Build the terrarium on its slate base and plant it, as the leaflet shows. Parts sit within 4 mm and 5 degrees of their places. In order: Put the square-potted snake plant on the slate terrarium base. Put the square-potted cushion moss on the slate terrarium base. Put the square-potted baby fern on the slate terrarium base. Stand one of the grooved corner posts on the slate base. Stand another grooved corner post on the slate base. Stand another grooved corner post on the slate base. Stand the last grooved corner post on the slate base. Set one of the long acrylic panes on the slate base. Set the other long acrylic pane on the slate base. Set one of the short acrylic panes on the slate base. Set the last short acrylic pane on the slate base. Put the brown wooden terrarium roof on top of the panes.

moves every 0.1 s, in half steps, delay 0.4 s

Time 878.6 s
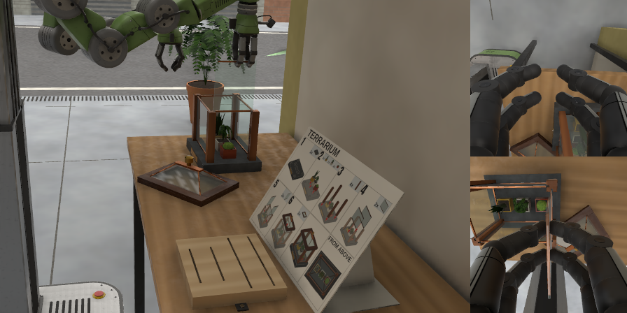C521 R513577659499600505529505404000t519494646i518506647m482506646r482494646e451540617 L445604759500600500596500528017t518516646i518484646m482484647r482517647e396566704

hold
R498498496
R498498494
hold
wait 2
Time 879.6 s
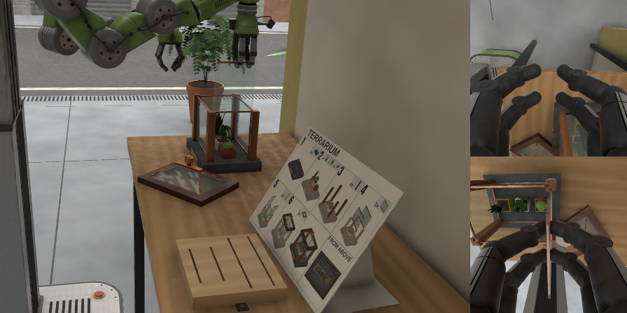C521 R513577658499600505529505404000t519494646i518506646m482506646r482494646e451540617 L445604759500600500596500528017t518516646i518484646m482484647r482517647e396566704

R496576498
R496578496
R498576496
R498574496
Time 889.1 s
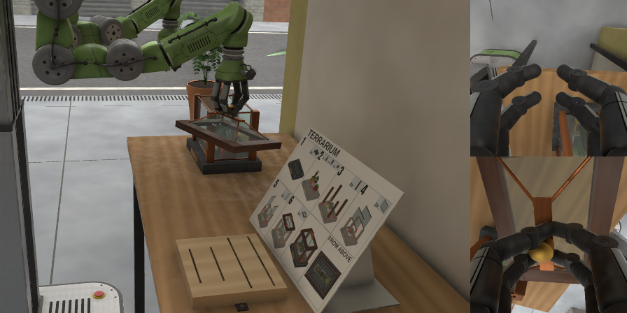C521 R506598611500600500423500437000t519498640i518507644m482508643r482485646e436563593 L445604759500600500596500528017t518516646i518484646m482484647r482517647e396566705

R495452598502516500500
R489458602502516498500
R485466604502516498500
R481474606502518498500
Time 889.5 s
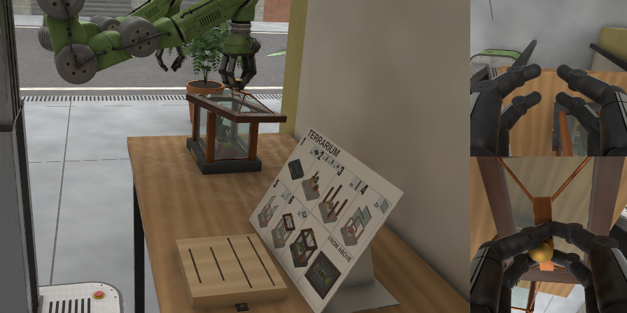C521 R509585630500600499416499445000t519498640i518507644m482508643r482485647e442550602 L445604759500600500596500528017t518516646i518484646m482484647r482517647e396566704

R479480606502518498500
R477488606502518500500
R477502604502516500500e511496562
R479522602502516498500e507504560
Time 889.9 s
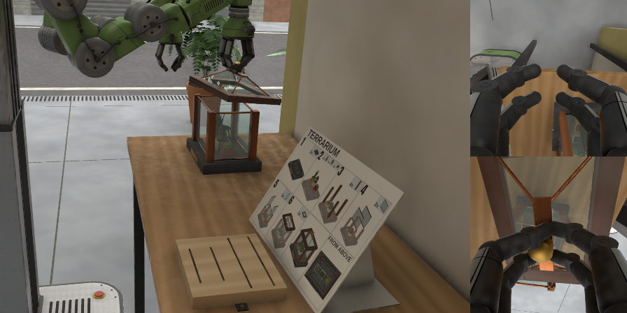C521 R506578652500600499410500456000t519498640i518507644m482508643r482485647e445543614 L445604759500600500596500528017t518516646i518484646m482484647r482517647e396566704

R483546584502514498500
R487570560502510498500e502546534 Le502498502
R492576532502506498500
R496566510
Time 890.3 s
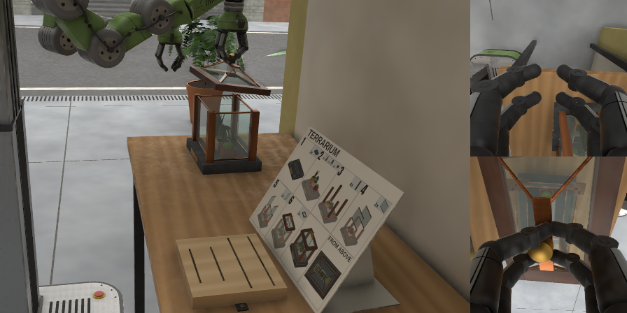C521 R502579674500600499406499467000t519498640i518507644m482508643r482485647e447541627 L445604759500600500596500528017t518516646i518484646m482484647r482517647e396566704

R498540498
R498518494
R496504494502500500500
hold
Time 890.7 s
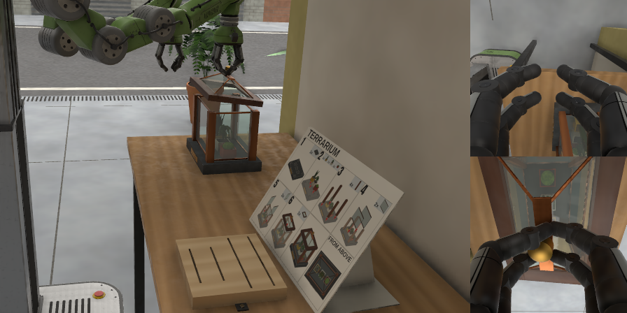C521 R500593684500600499404500472000t519498640i518507644m482508643r482485647e447550632 L445604759500600500596500528017t518516646i518484646m482484647r482517647e395566704

hold
hold
R496498496502500498500
R494496496502500496500
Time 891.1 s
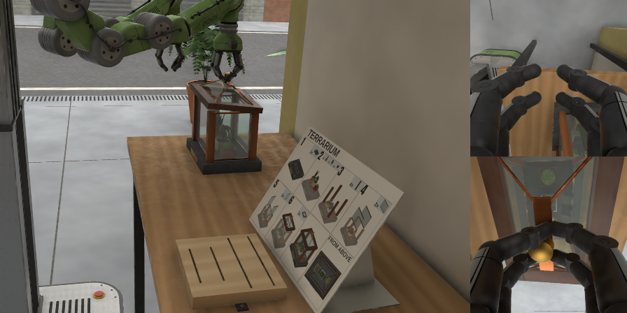C521 R500595683501600500404500472000t519498640i518507644m482508644r482485647e446553631 L445604759500600500596500528017t518516646i518484646m482484647r482517647e396566704

R494496496502502494500
R494494496502502494500
R494496496500500494500
R494494496500500492500
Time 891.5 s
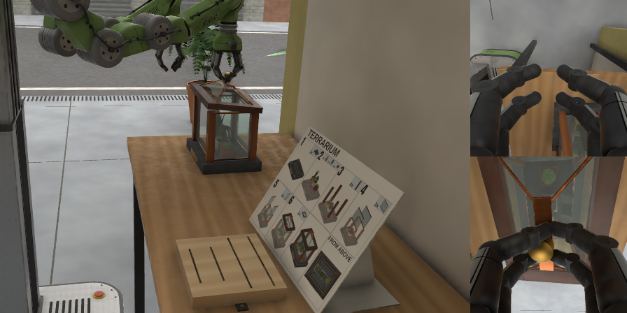C521 R500595683502600500404502472000t519498640i518507644m482508644r482485647e445554631 L445604759500600500596500528017t518516646i518484646m482484647r482517647e396566704

R494496496500500492500
R494498494502502494500
R496496494502502494500
R494496496500502494500
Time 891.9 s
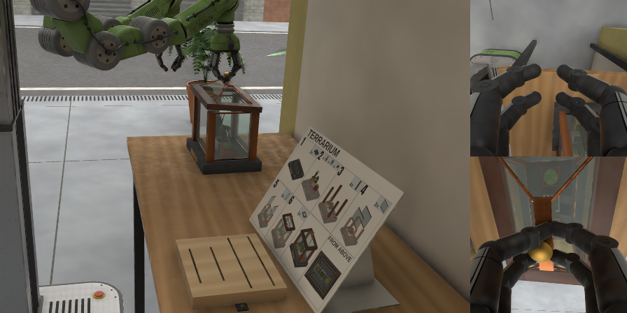C521 R499595683507600501404507473000t519498640i518507644m482508644r482484647e443556630 L445604759500600500596500528017t518516646i518484646m482484647r482517647e396566704

R496494498500500496500
R496496498
hold
hold
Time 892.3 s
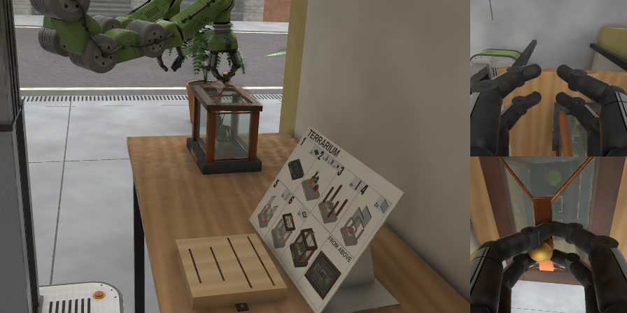C521 R499595683511599501404511474000t519498640i518507644m482508644r482484647e441559629 L445604759500600500596500528017t518516646i518484646m482484647r482517647e396566704

R498500496500500498500
R496504496500500496500
R496508498500498496500
R498508498500498496500
R498510496500500498500
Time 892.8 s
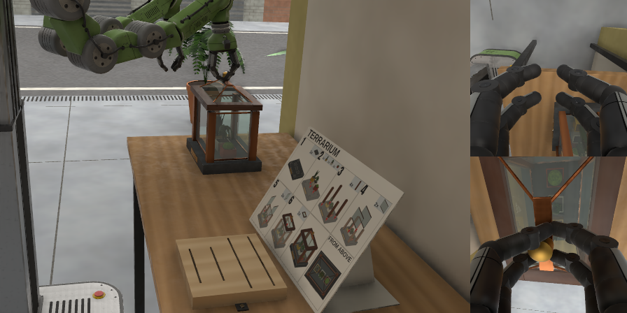C521 R499595683512599501404512474000t519498640i518507644m482508643r482484647e441559629 L445604759500600500596500528017t518516646i518484646m482484647r482517647e396566704

R498510496
R498512496
R498514496
R496510498
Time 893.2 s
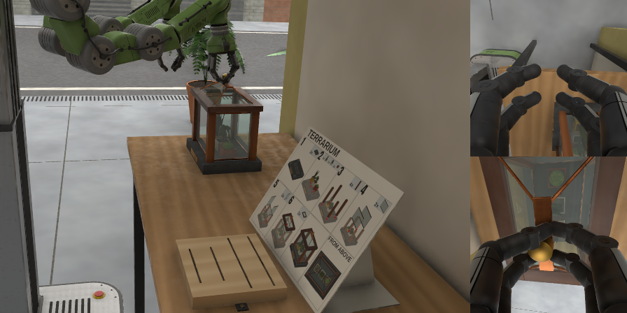C521 R499597683514599501405514473000t519498640i518507644m482508643r482484647e440562629 L444604759500600500596500528017t518516646i518484646m482484647r482517647e396566704

hold
hold
hold
hold
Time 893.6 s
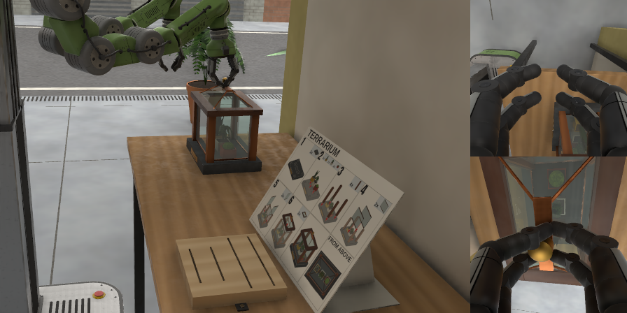C521 R499600683515599502405515474000t519498640i518507644m482508643r482484647e439563628 L445604759500600500596500528017t518516646i518484646m482484647r482517647e396566704

R498506496i500465474m500467476
Rt500503498i500479486m500480487r500529482
Rt500478506i500509500m500510501r500499497
Rt500465507i500533503m500533503r500476500
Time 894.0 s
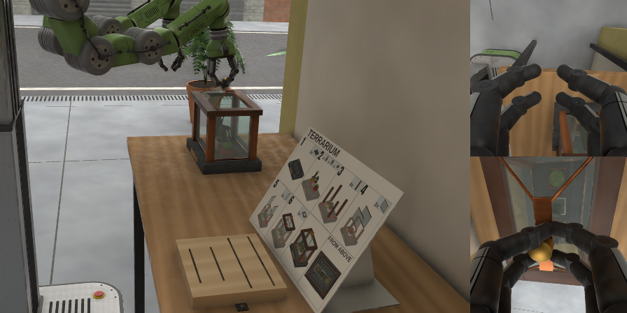C521 R499600683515599502405515474000t519498640i518507644m482508643r482484647e439563628 L445604759500600500596500528017t518516646i518484646m482484647r482517647e396566704

Rt499467506i500536503m500538503r500471500
Rt499475502i500531503m500533503r500467501
Rt500488500i500514500m500514500r500485500
Rt500494500m500503500r500497500
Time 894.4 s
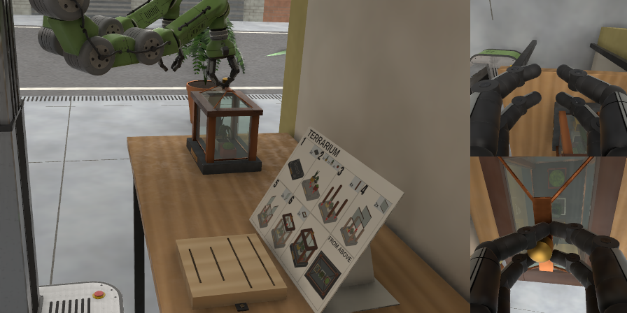C521 R499600683515599502405515474016t519481645i518513644m482514644r482482645e439564628 L444604759500600500596500528017t518516646i518484646m482484647r482517647e396566704

R498494496r500503500
R498476498
R500454496m500499500
R506434486
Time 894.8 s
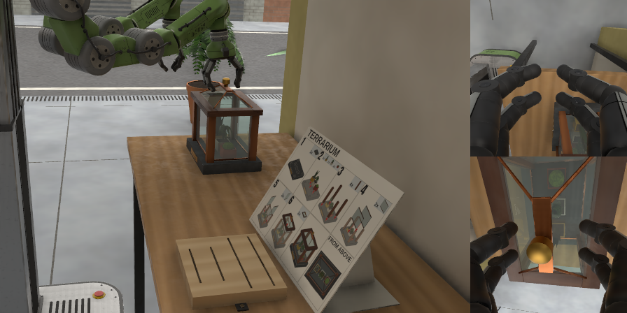C521 R499601683515599501405514474070t518457647i518543647m482544646r482454646e439564628 L445604759500600500596500528017t518516646i518484646m482484647r482517647e396566704

R516426468500500502500
R531446440500500506500
R545474417500500508500
R553496405498500508500
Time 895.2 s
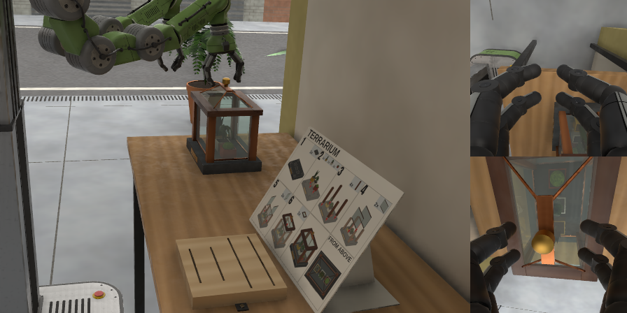C521 R499593682515599501405515473070t518457647i518543647m482544646r482456646e440559629 L445604759500600500596500528017t518516646i518484646m482484647r482517647e396566704

R555498405498500508500
R555498405498500506500
R553498405498500506500
R553498405498500506500
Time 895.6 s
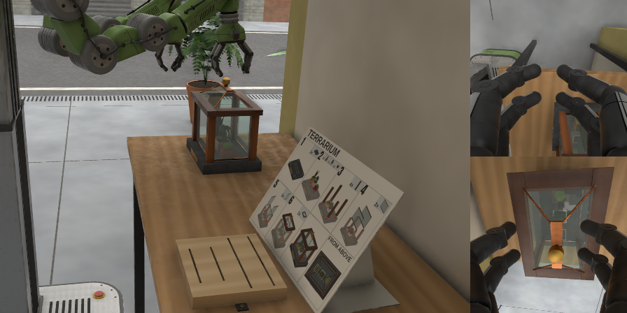C521 R508586667510599501404510473070t518457647i518543647m482543646r482457646e445552622 L444604759500600500596500528017t518516646i518484646m482484647r482517647e396566704

R553496407500500506500
R553498409500500506500
R549498415500502506500
R537500430498500506500
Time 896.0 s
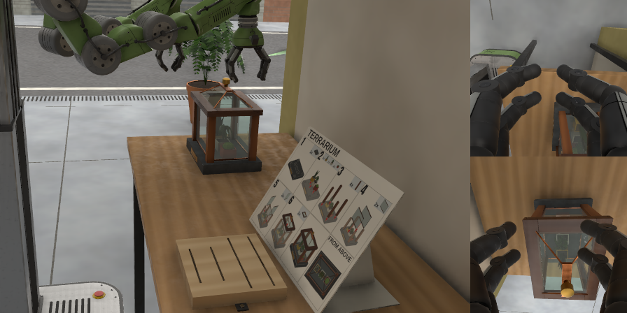C521 R520586648505600500404505473070t518457647i518543647m482543646r482457646e452549613 L445604759500600500596500528017t518516646i518484646m482484647r482517647e396566704

R525498450
R512498474
hold
R496498498
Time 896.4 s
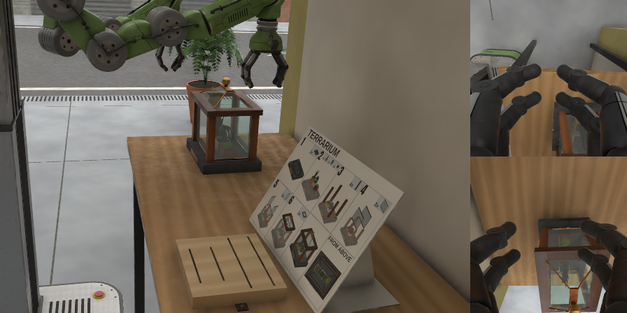C521 R530586632500600500404500473070t518457647i518543647m482543646r482457646e460545606 L445604759500600500596500528017t518516646i518484646m482484647r482517647e396566704

hold
hold
hold
hold
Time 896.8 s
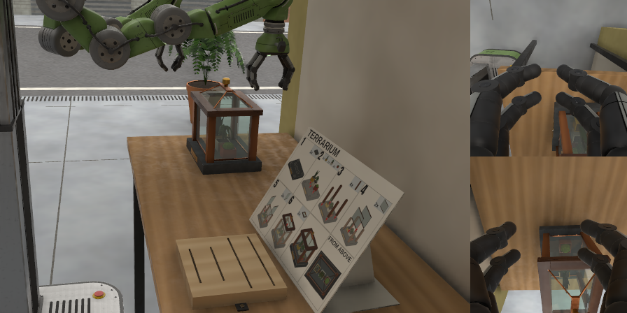C521 R532586628500600499404500473070t518457647i518543647m482543646r482457646e461544605 L444604759500600500596500528017t518516646i518484646m482484647r482517647e395566704

R498498498
hold
hold
hold
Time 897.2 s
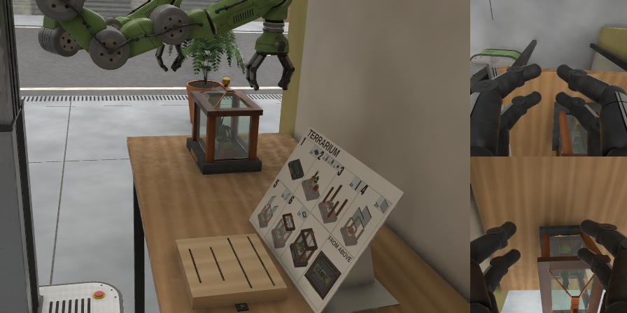C521 R532586628500600499404500473070t518457647i518543647m482543646r482457646e461544605 L445604759500600500596500528017t518516646i518484646m482484647r482517647e396566704

hold
hold
hold
hold
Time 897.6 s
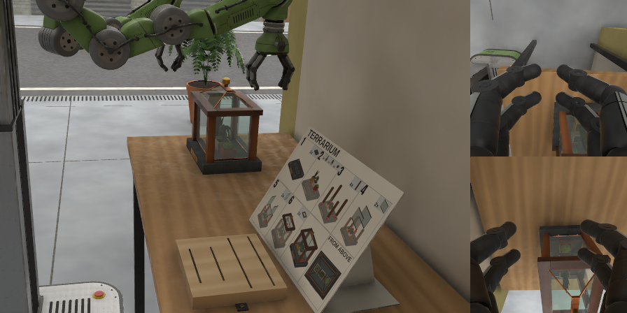C521 R532586629500600499404500473070t518457647i518543647m482543646r482457646e461544605 L444604759500600500596500528017t518516646i518484646m482484647r482517647e396566704

done
